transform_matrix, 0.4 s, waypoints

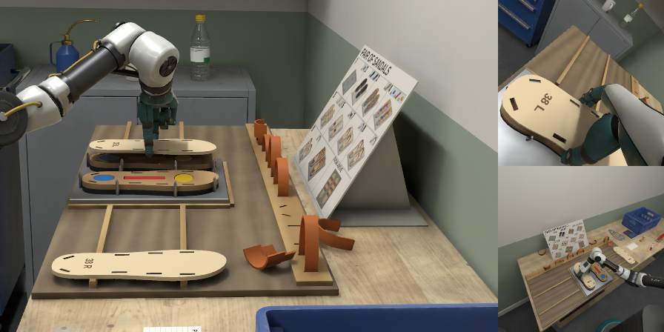R 530 -296 78, 0 0 -100, 64 77 0, 81, tips 15 0 125, 24 95 126, 6 97 125, -10 42 56, -22 42 51. Base. Camera -475 -1600 525, 67 68 -29, 72 -70 3
matrix: -0.768 0.640 0.000 0.530 0.640 0.768 -0.001 -0.296 -0.001 -0.001 -1.000 0.078; gripper: 0.081; thumb: 0.015 0.000 0.125; index: 0.024 0.095 0.126; middle: 0.006 0.097 0.125; ring: -0.010 0.042 0.056; little: -0.022 0.042 0.051
base: 0.000 0.000 0.000

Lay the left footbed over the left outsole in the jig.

matrix: -0.768 0.640 -0.004 0.529 0.640 0.768 -0.024 -0.295 -0.013 -0.021 -1.000 0.055; gripper: 0.066; thumb: 0.015 0.008 0.125; index: 0.024 0.091 0.126; middle: 0.006 0.092 0.125; ring: -0.011 0.042 0.056; little: -0.021 0.042 0.051
